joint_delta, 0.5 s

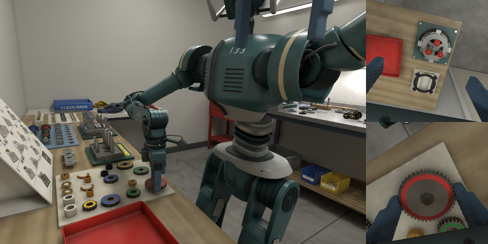R joints 53 32 -86 122 56 -93 103, 301 -80 27, 0 0 -100, 27 96 0, 69. L joints 5 126 29 117 -43 98 -141, 289 300 433, 0 0 -100, 0 100 0, 110. Torso joints 477. Base. Camera 564 515 379, -50 -83 -23, -86 51 3

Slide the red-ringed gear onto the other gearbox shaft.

R562714561592616521235490 L501500500501500500500500 B500500500
